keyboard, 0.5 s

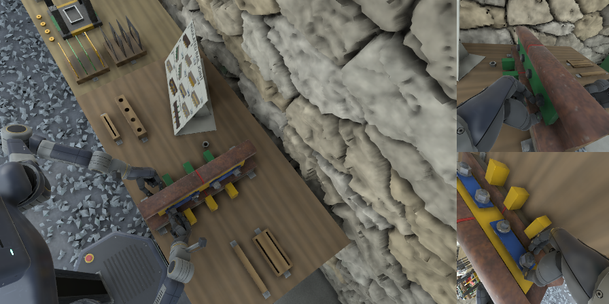R -127 1202 253, -51 11 86, 43 89 14, 37, tips 15 21 124, 23 73 125, 6 73 126, -10 40 66, -22 40 59. L -205 1196 341, 40 71 -59, -83 0 -56, 10, tips 15 -30 124, 15 -65 126, 6 -43 74, -10 -40 66, -21 -39 60. Base. Camera 1286, 6 91 40, 100 -7 0

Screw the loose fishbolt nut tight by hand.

R> a2 w3 x7 thumb 0 4 0 index 0 -4 0 middle 0 -6 0 L> x1
